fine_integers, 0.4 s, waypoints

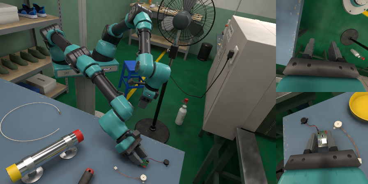R 980 -12 25, 75 43 -50, 49 -87 0, 29. L 744 113 102, -14 -21 -97, -81 59 -1, 44. Camera 1316 -299 630, -70 45 -55, 46 88 14
98050,-1229,2462,-24381,-6371,-14065,2883,74352,11273,10159,13167,-25991,1766,4363

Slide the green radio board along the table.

90056,-2622,2733,-23415,-8016,-13369,0,74996,8953,9690,13168,-25992,1766,4363
